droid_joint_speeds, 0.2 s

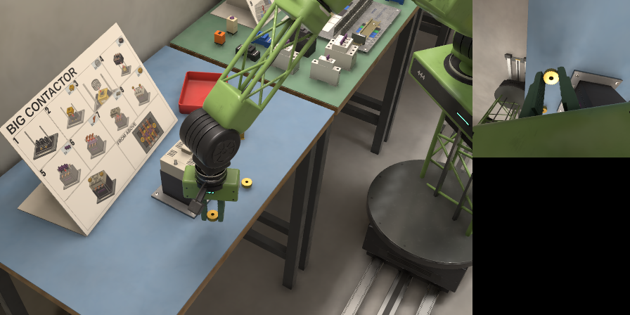R joints -17 49 85 0 47 -48, 934 270 45, 0 0 -100, 91 -42 0, 24. Torso joints 629. Base. Camera 1154 1017 1024, -24 -66 -71, -94 34 1

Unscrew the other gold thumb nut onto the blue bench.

[-0.02, 0.13, 0.06, 0.00, -0.19, 1.10, 0.85, 0.000, 0.000, 0.000, 0.00]
